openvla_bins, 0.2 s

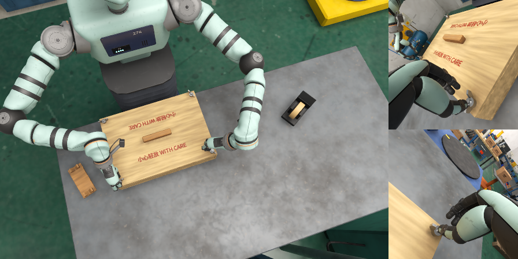R -288 189 1106, -1 31 95, 27 92 -29, 14, tips 18 28 104, 18 56 106, 3 52 104. L 73 68 1142, -1 31 95, 100 -1 2, 21, tips 13 -23 104, 18 -56 105, 3 -56 105. Base. Camera 2091, 1 -31 -95

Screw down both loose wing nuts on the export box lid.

128 128 127 128 119 101 65 128 128 128 128 128 128 128 128 128 128 126 125 128 126 122 66 128 128 128 128 128 128 128 128 128 128 128 128
